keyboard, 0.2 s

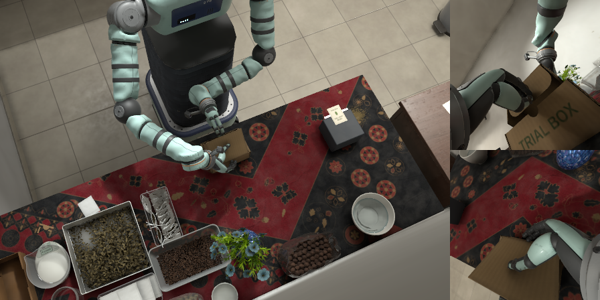R 73 1486 531, 50 46 74, 32 69 -65, 56, tips 13 5 105, 18 74 105, 3 73 106. L 35 1491 605, 41 29 -86, -13 96 27, 0, tips 14 -36 101, 18 -46 103, 4 -50 104. Base. Camera 2318, 3 94 35, 100 -4 0

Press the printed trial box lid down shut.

R> a1 f1 w3 k4 l2 x1 L> a2 w2 i8 j4 thumb 1 -8 -6 index 0 6 -4 middle 0 4 -2
